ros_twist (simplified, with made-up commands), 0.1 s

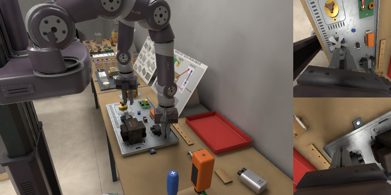R 413 -109 19, -1 0 -100, -95 30 1, 7. L 301 80 110, 0 0 -100, 91 -41 0, 19. Base. Camera 126 -780 568, 26 85 -45, 95 -31 -3

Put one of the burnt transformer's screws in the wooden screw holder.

right_twist: {linear: {x: 0.022, y: -0.005, z: 0.010}, angular: {x: 0.00, y: 0.03, z: 1.92}}
right_gripper: {position: 0.005}
left_twist: {linear: {x: 0.013, y: -0.117, z: -0.006}, angular: {x: -0.01, y: 0.01, z: -0.26}}
left_gripper: {position: 0.019}
cmd_vel: {linear: {x: 0.000, y: 0.000}, angular: {z: 0.00}}
